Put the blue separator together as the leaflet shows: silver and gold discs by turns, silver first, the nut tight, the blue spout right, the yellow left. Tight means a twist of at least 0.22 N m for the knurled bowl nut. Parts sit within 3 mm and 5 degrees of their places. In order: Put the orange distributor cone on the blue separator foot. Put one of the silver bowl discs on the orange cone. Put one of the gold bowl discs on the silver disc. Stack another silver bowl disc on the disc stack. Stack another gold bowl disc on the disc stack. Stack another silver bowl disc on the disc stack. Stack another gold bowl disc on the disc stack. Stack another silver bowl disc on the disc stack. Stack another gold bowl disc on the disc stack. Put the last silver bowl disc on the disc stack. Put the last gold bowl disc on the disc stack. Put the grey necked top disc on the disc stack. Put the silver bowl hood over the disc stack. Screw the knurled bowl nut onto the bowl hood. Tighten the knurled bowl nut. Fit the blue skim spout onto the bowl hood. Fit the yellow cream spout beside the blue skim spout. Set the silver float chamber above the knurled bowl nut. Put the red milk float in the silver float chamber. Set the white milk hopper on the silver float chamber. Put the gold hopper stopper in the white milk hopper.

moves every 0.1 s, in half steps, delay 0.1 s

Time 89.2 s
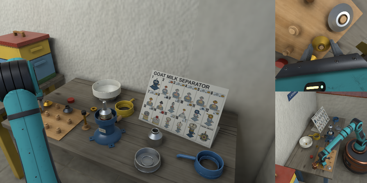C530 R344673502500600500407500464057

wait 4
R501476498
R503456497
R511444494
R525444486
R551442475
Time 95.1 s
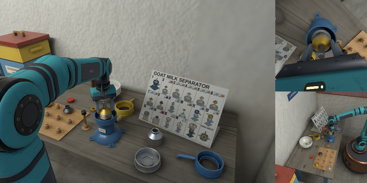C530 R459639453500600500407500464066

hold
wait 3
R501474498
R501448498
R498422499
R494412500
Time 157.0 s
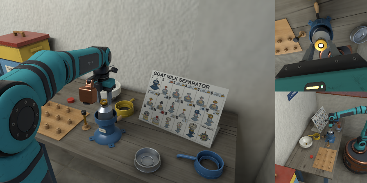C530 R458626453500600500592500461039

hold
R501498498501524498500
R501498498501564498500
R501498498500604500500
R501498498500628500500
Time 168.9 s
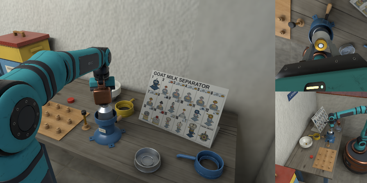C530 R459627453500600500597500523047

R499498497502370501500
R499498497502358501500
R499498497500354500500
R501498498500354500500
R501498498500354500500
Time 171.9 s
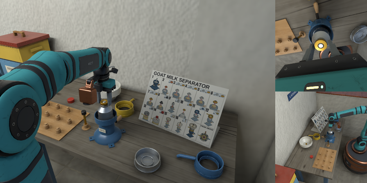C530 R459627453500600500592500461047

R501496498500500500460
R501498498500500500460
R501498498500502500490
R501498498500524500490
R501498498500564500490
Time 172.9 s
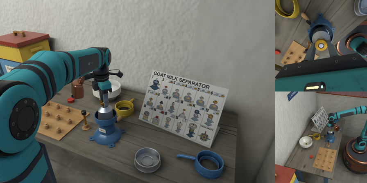C530 R458627453500600500539500408039

R501498498500648500500
R501498496500648500500
R501498496500646500500
R501498496500646500500
R501498496500648500500
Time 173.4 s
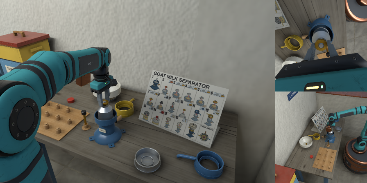C530 R458627453500600501440500420039

R501498498500648500500
R501498498500648500500
R501498498500646500500
R501498498500646500500
R501498496500646500500
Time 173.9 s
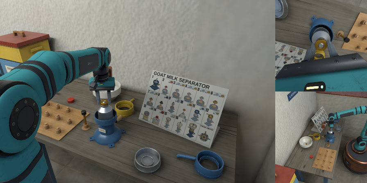C530 R459627453500600500402500521039

R501498496500648500500
R501498498500648500500
R501498498500648500500
R501498498500648500500
R501498498500646500500
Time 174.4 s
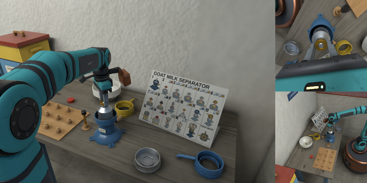C530 R459627453500600500460500591039

R501498498500646500500
R501498498500646500500
R501498498500648500500
R501498498500648500500
R501498498500646500500
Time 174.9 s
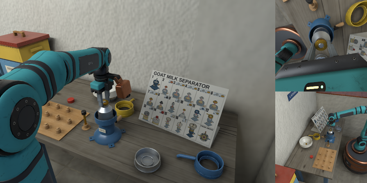C530 R459627453500600500567500574039

R501498498500640500500
R501498498500614500500
R501498498500572500500
hold
hold
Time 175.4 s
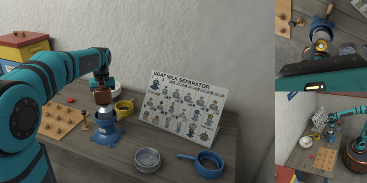C530 R459627453500600500599500514039

hold
hold
R501498498501500498510
R501498498501500498508
hold
R501498498500500500500
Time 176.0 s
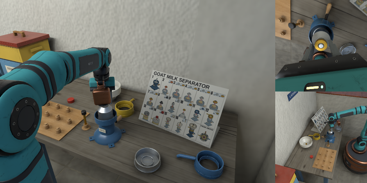C530 R459627453500600500599500512047

R501496498500492500500
R501498498500458500500
R499498497500416500500
R499498497500382500500
R499498497500364500500
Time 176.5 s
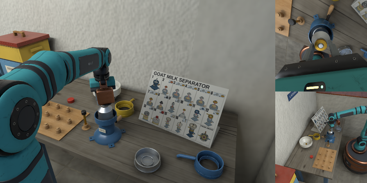C530 R459627453500600500595500530047

R501498498500356500500
R501498498500354500500
R501498498500352500500
R499496497500354500500
R499496497502354501500
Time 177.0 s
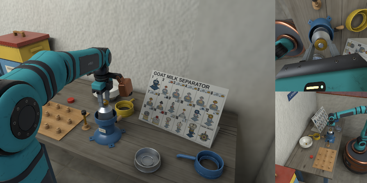C530 R459627453500600500527500596047

R499496497502354501500
R501498498502352501500
R501498498500352500500
R501498498500352500500
R501498498500354500500
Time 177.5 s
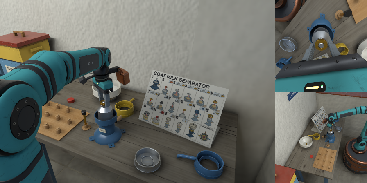C530 R459627453500600500430500571047

R499498497502354501500
R499498497502354501500
R499498497502352501500
R501498498500352500500
R501498498500352500500
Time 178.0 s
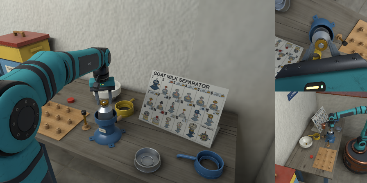C530 R459627453500600500403500476047

R501498498499354502500
R501498498499354502500
R501498498500354500500
R501498498500352500500
R501498498500352500500
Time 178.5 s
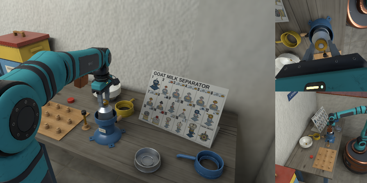C530 R459627453500600501482501402047

R501498498498352499500
R500498500498354499500
R498498499500358500500
R499498497500370500500
R499498497500408500500
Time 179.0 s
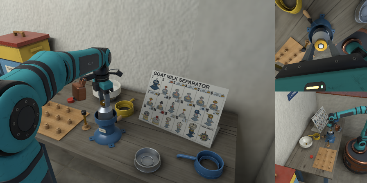C530 R459627453500600500569500427047

R501496498500448500500
hold
R501498498500496500460
R499498497500500500460
R501498496500502500461
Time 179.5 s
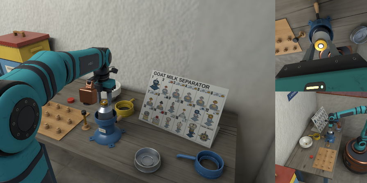C530 R459627453499600500592501461039

hold
R501498496500506500500
R501498496500538500500
R501498496500576500500
R501498496498612499500
R501498496498632499500
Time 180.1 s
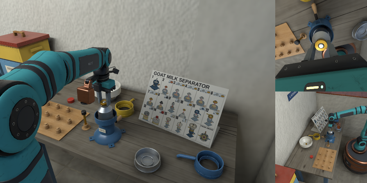C530 R459627453500600500584501446039

R501498496498644499500
R501498496498648499500
R501498498498648499500
R501498498500648500500
R501498498500648500500
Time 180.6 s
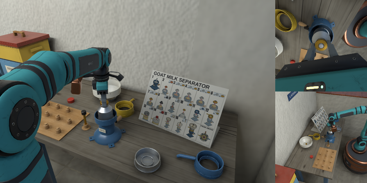C530 R459627453500600500493500400039

R501498498500648500500
R501498498500648500500
R501498498500648500500
R501498498500648500500
R501498498500648500500
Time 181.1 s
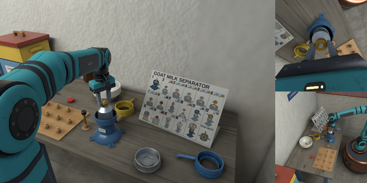C530 R459627453500600500410500457039

R501498498500648500500
R501498498500648500500
R501498498500646500500
R501498498500646500500
R503498499500646500500
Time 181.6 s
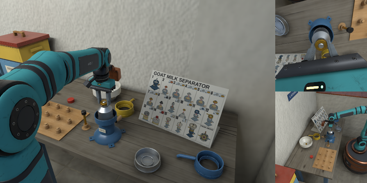C530 R458627453500600500417500556039

R503498499500648500500
R503498499500648500500
R503498499501646498500
R503498499501638498500
R501498498500626500500
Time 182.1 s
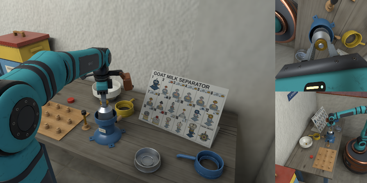C530 R459627453500600500505500600040

R501500498500590500500
hold
hold
hold
hold
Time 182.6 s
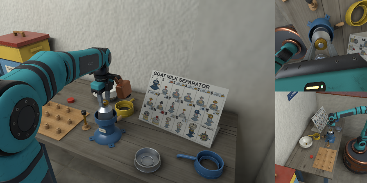C530 R459627453500600500551500586039

hold
R498498499500540500500
R498498499500574500500
R498498499500572500500
R501498498500544500500
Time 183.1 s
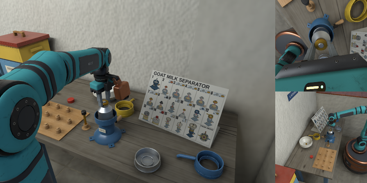C530 R459627453500600500569500572039

R501498498
hold
hold
hold
R501498498502544501500
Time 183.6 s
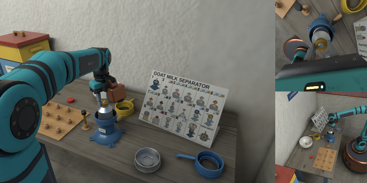C530 R459627453500600500576500564039

R501498498502576501500
R501498498500576500500
hold
hold
hold
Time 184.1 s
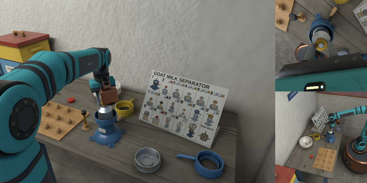C530 R459627453500600500594500533039

hold
hold
R501498498502502501512
hold
hold
hold
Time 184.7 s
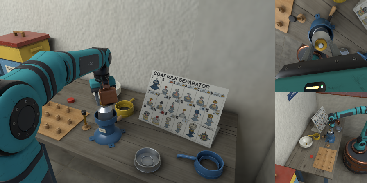C530 R459628453500600500595500532050

hold
hold
R501476498
R508456497
R529442488
R556444477500498500468
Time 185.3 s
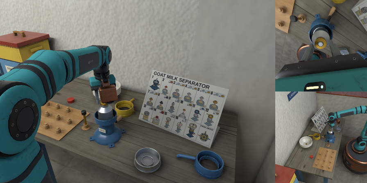C530 R460623453500600500595500532050

R589460464
R615476455
R629492450
R635504446499500497500
R637514447499498497500
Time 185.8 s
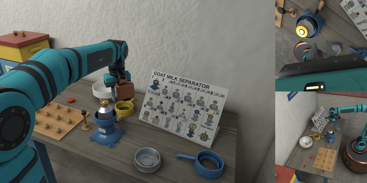C530 R479618446499600501594501533019

R637518447
R637524447
R635526446
R635530448499498497500
R635530448
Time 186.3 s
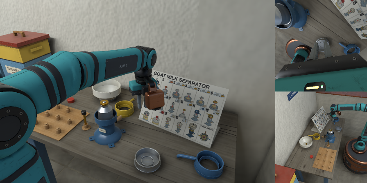C530 R507622436499600500594501534018

R635534448
R635536448
R633538447
R632538449499498497500
R630540448
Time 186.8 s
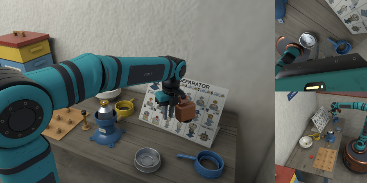C530 R534629426499600500594501535018

R632542449
R630546448
R629548450501498498500
R627550451
R627554451
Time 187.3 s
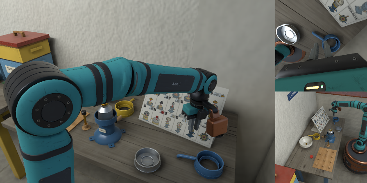C530 R561638416499600500593501536018

R624558452
R619562455499498497500
R602562461
R579562469
R549558481
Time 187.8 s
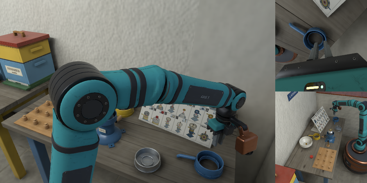C530 R586652407499600500593501538018

R523550490
R506534496
hold
hold
hold
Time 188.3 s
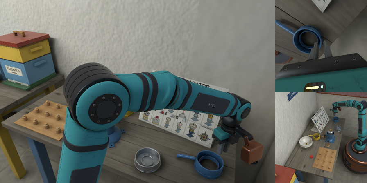C530 R589659406500600500593500538018

hold
hold
hold
hold
R496496500
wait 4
R496514500500502500500
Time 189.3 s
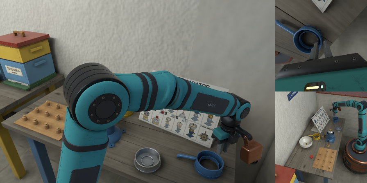C530 R589659406500600500593500538018

R496530500500504500500
R496544500
R496546499
R496542499
R496534499
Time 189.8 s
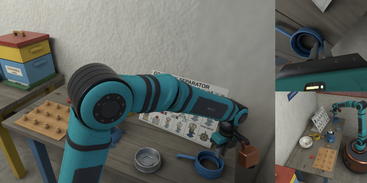C530 R589666406500600500593500536018

R496522499
R498510499
hold
hold
hold
R498496499500500500482
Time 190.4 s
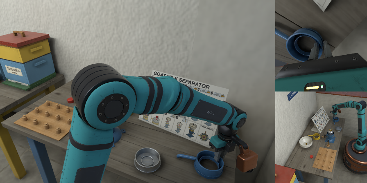C530 R588670406500600500593500536018

hold
hold
hold
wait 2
R496484500
R490468503500498500500
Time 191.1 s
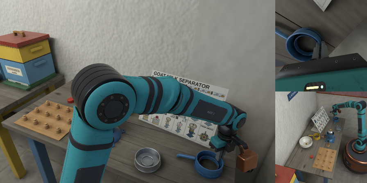C530 R588670406500600500593500536005

R469452507500492500500
R445442515500482500500
R415434524500460500500
R395430532499440502500
R383430535499424502500
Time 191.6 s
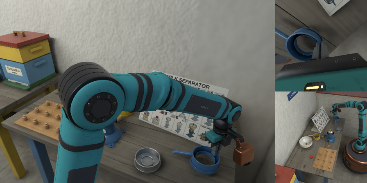C530 R581662408501600500590499545005

R378430536501418503500
R376432537501416503500
R374434536501416503500
R373436538499416502500
R373436538499416502500
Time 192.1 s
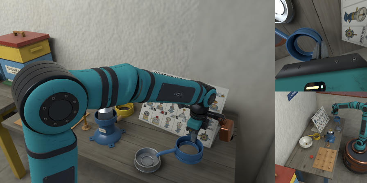C530 R555647416501600500546500589005

R373436538499414502500
R371438537501414503500
R371438537501414503500
R371440537501416503500
R371440537499416502500
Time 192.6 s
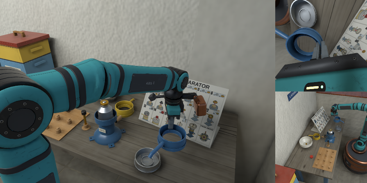C530 R532637423500600500493500600005

R371442537499416502500
R371444539499414502500
R371444539499414502500
R371446539499414502500
R371446539499416502500
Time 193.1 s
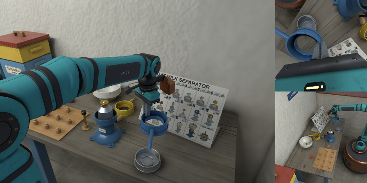C530 R506626431500600500438500578005

R369448538501416503500
R368450540501416503500
R368454540502414501500
R366456539500414500500
R366462539500414500500
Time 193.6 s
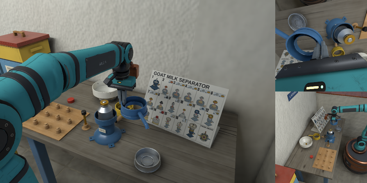C530 R479616439500600500404500529005

R366468539499418502500
R373480538499428502500
R383494535499442502500
R412512526500462500500
R441524518
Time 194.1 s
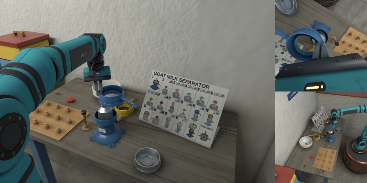C530 R451611447500600500404500471005

R471520508
R488512504
hold
hold
R501496498
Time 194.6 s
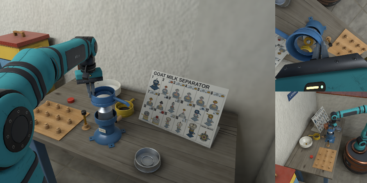C530 R446615449499600500406499466005

hold
R501496498501498498500
R501498498
R501512498
R501530496
R501546496
R501554496
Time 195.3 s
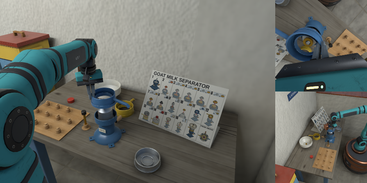C530 R446619449500600500406500465005

R501550498
R501542498
R501532498
R501526498
R501528498
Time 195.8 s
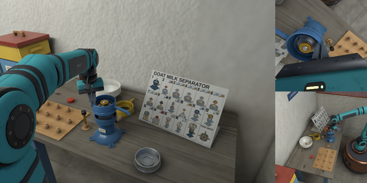C530 R446628449500600500406500465005

R501532498
R501532498
R499526497
R499522497
R501518498
